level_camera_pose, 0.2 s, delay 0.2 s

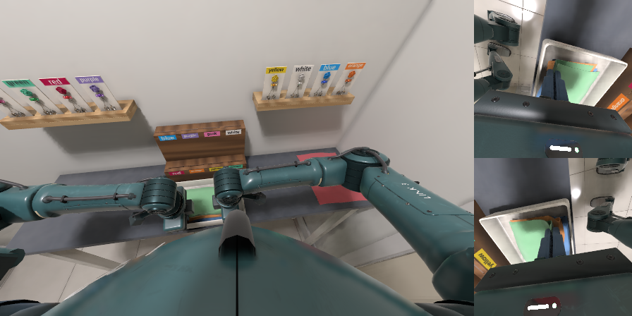R -25 507 227, -2 99 16, 15 16 -97, 3. L -167 504 200, -2 99 17, -17 -17 97, 2. Base. Head 0 48. Camera 544, 0 74 67, 100 0 0
R494627307498599516515516403003 L458626300498599517483483597002 B500500500 E500500

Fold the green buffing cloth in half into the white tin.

R494625307498599515516516403000 L458624300498599517483483597000 E500499
